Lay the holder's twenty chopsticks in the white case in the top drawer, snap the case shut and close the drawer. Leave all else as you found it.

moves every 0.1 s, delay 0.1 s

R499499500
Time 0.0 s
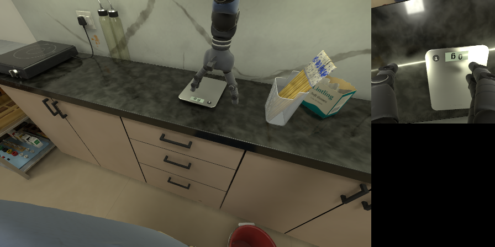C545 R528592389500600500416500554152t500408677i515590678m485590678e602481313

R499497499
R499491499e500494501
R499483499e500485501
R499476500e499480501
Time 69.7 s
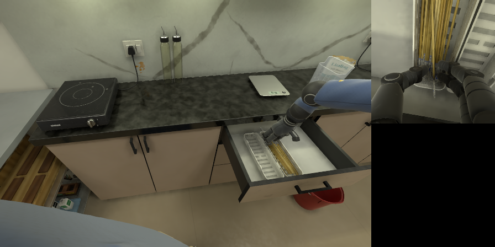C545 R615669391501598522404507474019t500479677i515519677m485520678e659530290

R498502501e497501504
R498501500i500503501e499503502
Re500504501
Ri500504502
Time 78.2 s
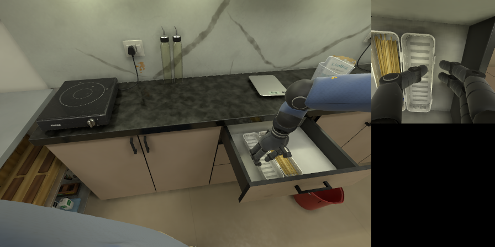C545 R587659353500600500402500482024t500476677i515523678m485523679e656520290

R498521499e499515506
R498520499e500517505
R499515500
R499509499
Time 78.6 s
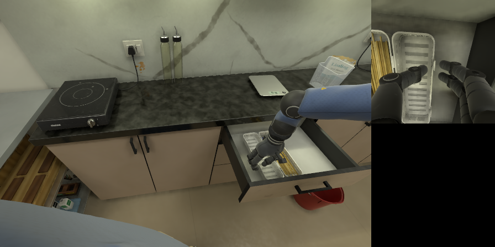C545 R587668352500600499402500482024t500476677i515523678m485523679e656526293

R499505499
hold
hold
hold
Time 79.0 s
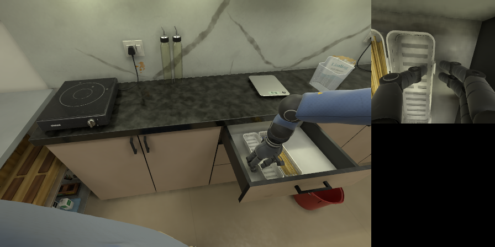C545 R587672352500600500402500482024t500476677i515523678m485523679e656528293

Rt500505500i500495500m500494500
hold
Rt500505500m500494500
Rt500505500i500495500m500494499
Rt500505500i500495500m500494499
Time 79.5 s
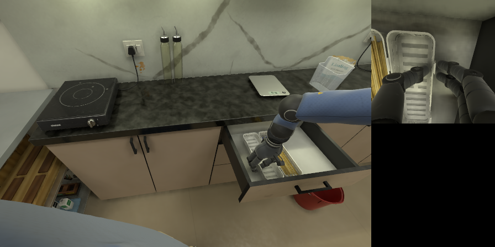C545 R587671352500600500402500482014t500481677i515518678m485517679e656528293

Rt500505500i500495500m500494500
Rt500505500i500495500m500495500
Rt500501500i500495500m500495500
Rt500501500i500499500m500499500
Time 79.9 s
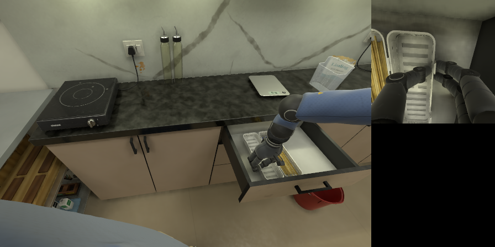C545 R587671352500600500402500482004t500486677i515513678m485511678e656528293

Rt500509496i500494497m500495497
Rt500517492i500488494m500489495
Rt500522489i500483492m500485493
hold
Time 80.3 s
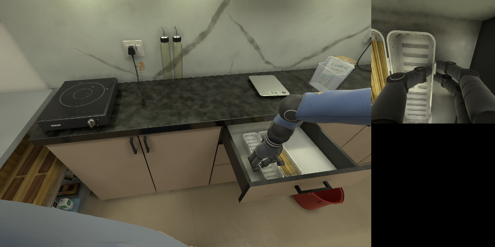C545 R587671352500600500402500482000t500488676i515512678m485508677e656528293

hold
R499495500500500504500t500515493i500487495m500490496
R500491500499500508500t500511495i500491496m500493497
R502488500498500512500t500508497i500493498m500496499
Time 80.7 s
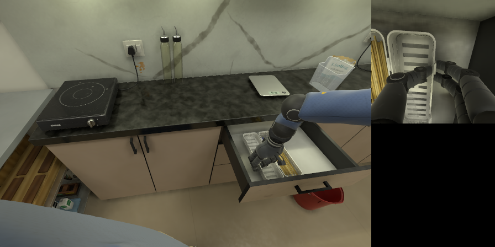C545 R587670352496600499402496482000t500488676i515512678m485508677e657528292

R503486500497500515500t500506498i500495498m500497499
R504484501497500516500t500505498i500496498m500498499
R505484501497500517500t500504498i500496498m500499499
R506484502497500518500t500503499i500497499m500499500e519511473
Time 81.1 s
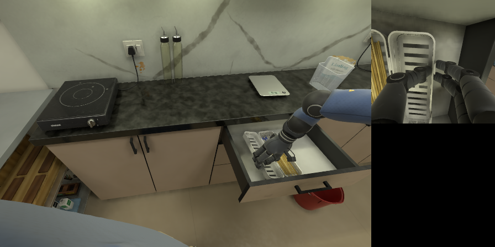C545 R588664352474597495405474483001t500487677i515513678m485509677e666531280

R507485501497500518500m500499500e516512476
R508485502497500518500t500503499
R509487502497500518500t500503499i500497499
R510487502497500518500m500499500
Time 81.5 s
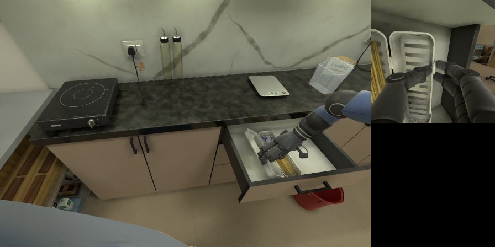C545 R591658353449586491416449485002t500487677i515513678m485510678e673536270

R511489501497500518500t500502499
R512489502497501518500
R513490502497500518500i500498499
R513492502497500517500
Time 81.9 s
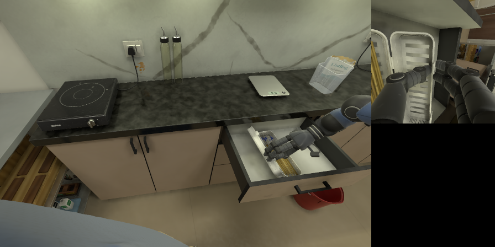C545 R595653354428568487433427488003t500486677i515513678m485510678e677543264

R513494502497500517500
R514495502497500518500
R515496502496500518500
R514497502497500516500
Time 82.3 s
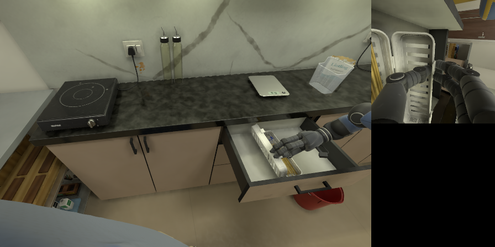C545 R602649355413546484454411492003t500486677i515513678m485510678e677551263

R511498502498500513500
R507498501498500510500
R503499500498500506500
R500499500499500503500
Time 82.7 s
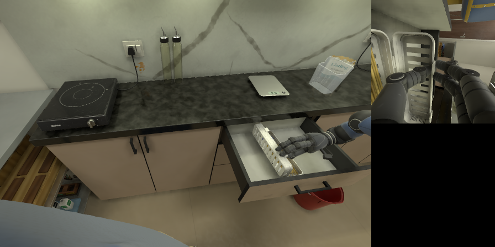C545 R607648356406529483471404495003t500486677i515513678m485510678e676558266

hold
hold
hold
hold
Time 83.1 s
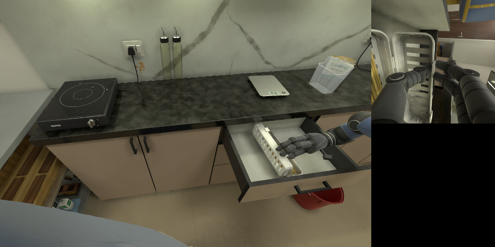C545 R607648356405528483473404495003t500486677i515513678m485510678e675559267

hold
R498499499
hold
hold
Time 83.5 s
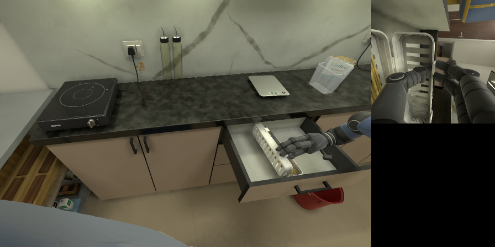C545 R607648356405528483473404495003t500486677i515513678m485510678e675559267

hold
R508500501t500501500i500499500m500499500
R517501503t500499500i500499500m500499500
R521502503500500499500t500498500i500501500m500501500
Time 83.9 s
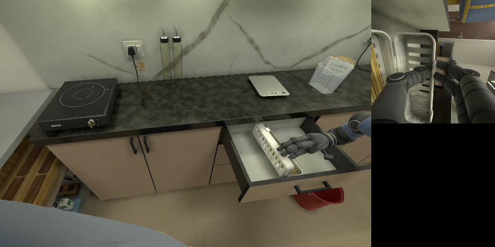C545 R609649356405527483473404495004t500487677i515514678m485512679e675558267

R521502503501500497500t500496500i500501499m500501499
R520503503501500495500i500501499
R520503503501499493500
R521504503501499490500i500499499
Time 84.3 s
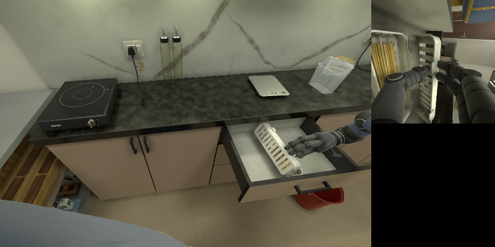C545 R619650358407532484469405494012t500483677i515518678m485517680e673553271

R519503504502500485500m500495498
R515496510504500474500m500493497
R511487515506500463500m500491497e493441499
R504482518507499458500i500498500m500497499
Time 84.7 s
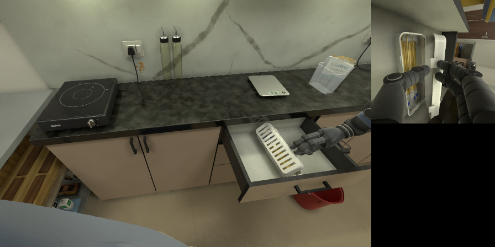C545 R627651362420558486443419490011t500482677i515517678m485514678e672541272

R500482518507500457500m500502501
R499483517507500456500m500504501
R498484517507499456500
R496485517507500457500
